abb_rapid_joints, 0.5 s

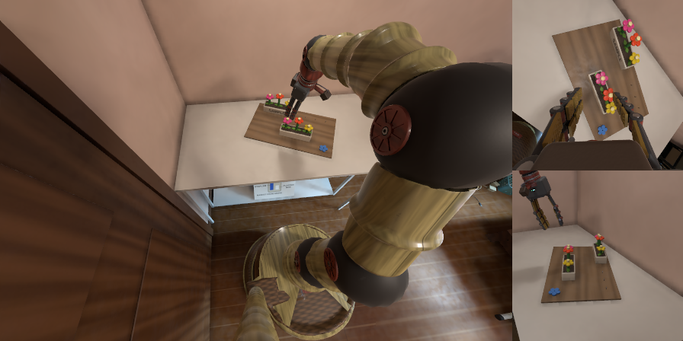R joints 10 -4 20 96 1 47 -55, 608 -97 230, 34 -5 -94, 66 -70 27, 60. Torso joints 14. Camera 42 178 730, 50 -9 -86, -18 -98 0
MoveAbsJ [9.9,-3.6,19.9,96.0,1.0,47.4,-55.3], vmax, fine, tool0;
g_MoveTo 60.1;
Set_torso [14.2];

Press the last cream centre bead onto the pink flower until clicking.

Stop;
